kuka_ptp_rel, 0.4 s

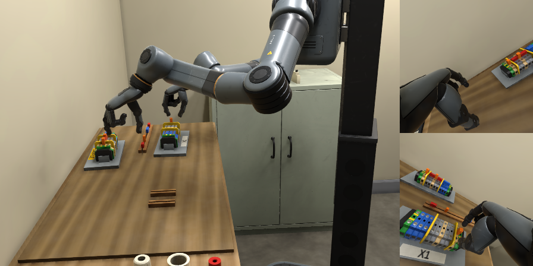R joints 27 24 -61 105 -4 -76 68, 528 21 116, 11 2 -99, 99 9 11, 14, tips 17 26 123, 25 68 124, 6 44 75, -13 40 67. L joints -3 58 -12 120 22 -75 63, 518 398 173, 1 0 -100, -87 -49 -1, 46, tips 16 -3 123, 27 -89 125, 6 -44 74, -13 -40 66. Torso joints 805. Base. Camera -106 1371 546, 35 -88 -33, -93 -35 -5

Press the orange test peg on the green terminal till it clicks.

R: PTP_REL {A1 -1.27, A2 0.50, A3 -0.49, A4 0.85, A5 -1.09, A6 0.16, A7 0.41}
R: GRIP(14.3)
L: PTP_REL {A1 0.05, A2 -0.01, A3 -0.03, A4 -0.05, A5 0.01, A6 0.01, A7 -0.01}
L: GRIP(46.7)
